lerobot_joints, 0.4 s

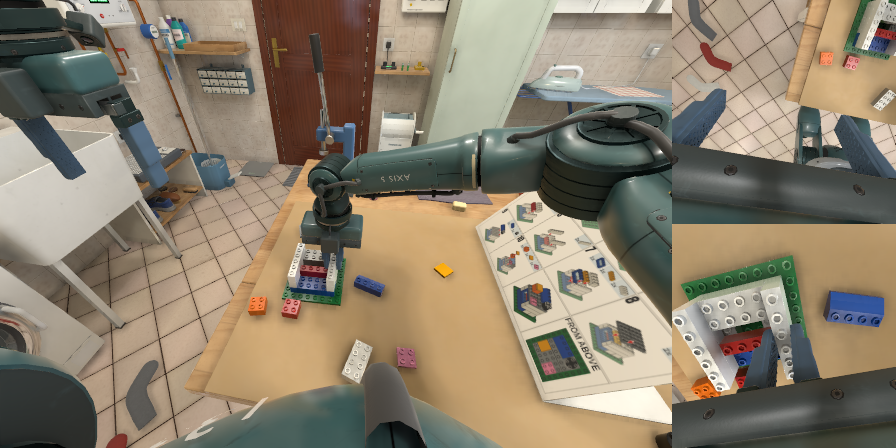R joints 101 -3 -113 76 -72 70 72, 448 75 77, 0 0 -100, 4 -100 0, 14. L joints -6 121 32 113 128 -97 36, 331 328 337, 0 0 -100, 0 -100 0, 110. Torso joints 373. Base. Camera 110 13 488, 74 12 -66, 16 -99 0
{"right_j1.pos": 101.3, "right_j2.pos": -3.4, "right_j3.pos": -113.4, "right_j4.pos": 76.3, "right_j5.pos": -72.2, "right_j6.pos": 70.1, "right_j7.pos": 71.7, "right_grip.pos": 13, "left_j1.pos": -6.2, "left_j2.pos": 120.8, "left_j3.pos": 31.8, "left_j4.pos": 113.1, "left_j5.pos": 127.8, "left_j6.pos": -97.5, "left_j7.pos": 36.2, "left_grip.pos": 100, "t1.pos": 372.6, "forward.pos": 0.0, "left.pos": 0.0, "turn_left.pos": 0.0}

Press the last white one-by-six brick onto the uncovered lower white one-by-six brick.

{"right_j1.pos": 101.8, "right_j2.pos": -3.1, "right_j3.pos": -113.2, "right_j4.pos": 76.9, "right_j5.pos": -72.1, "right_j6.pos": 70.2, "right_j7.pos": 72.1, "right_grip.pos": 27, "left_j1.pos": -6.2, "left_j2.pos": 120.9, "left_j3.pos": 31.8, "left_j4.pos": 112.9, "left_j5.pos": 127.9, "left_j6.pos": -97.5, "left_j7.pos": 36.1, "left_grip.pos": 100, "t1.pos": 372.1, "forward.pos": 0.1, "left.pos": 0.0, "turn_left.pos": 0.0}
